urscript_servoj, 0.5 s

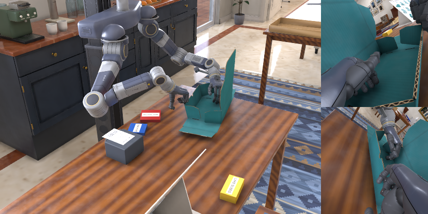R joints 82 57 -89 119 76 -68 -29, 391 -183 813, 8 3 -100, 51 86 7, 36, tips 15 11 112, 15 82 113, 6 43 74, -9 40 66, -21 39 59. L joints 40 45 -75 80 90 -43 -39, 530 -8 773, 5 -50 -86, -54 72 -45, 0, tips 60 -93 84, 23 -58 116, 5 -60 123, -12 -57 117, -31 -56 103. Torso joints 460. Base. Camera 820 -1569 1596, -31 82 -48, 94 34 -3
servoj([1.4311, 0.9915, -1.5497, 2.0789, 1.3330, -1.1918, -0.4981]) # right
rq_move(158) # right
set_thumb([0.015, 0.011, 0.112]) # right
set_index([0.015, 0.082, 0.113]) # right
set_middle([0.006, 0.043, 0.074]) # right
set_ring([-0.009, 0.040, 0.066]) # right
set_little([-0.021, 0.039, 0.059]) # right
servoj([0.6960, 0.7776, -1.3101, 1.4006, 1.5778, -0.7555, -0.6882]) # left
rq_move(255) # left
set_thumb([0.060, -0.093, 0.084]) # left
set_index([0.023, -0.058, 0.116]) # left
set_middle([0.005, -0.060, 0.123]) # left
set_ring([-0.012, -0.057, 0.117]) # left
set_little([-0.031, -0.056, 0.103]) # left
set_torso([0.460])
set_base([0.000, 0.000, 0.0000])

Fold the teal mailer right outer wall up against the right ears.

servoj([1.3728, 0.9985, -1.5185, 2.0162, 1.3431, -1.1855, -0.5119]) # right
rq_move(157) # right
set_index([0.015, 0.083, 0.113]) # right
set_little([-0.021, 0.039, 0.060]) # right
servoj([0.7069, 0.7750, -1.3651, 1.4285, 1.4264, -0.6844, -0.5722]) # left
set_ring([-0.012, -0.056, 0.117]) # left
set_little([-0.032, -0.056, 0.103]) # left
set_base([0.000, 0.000, -0.0002])
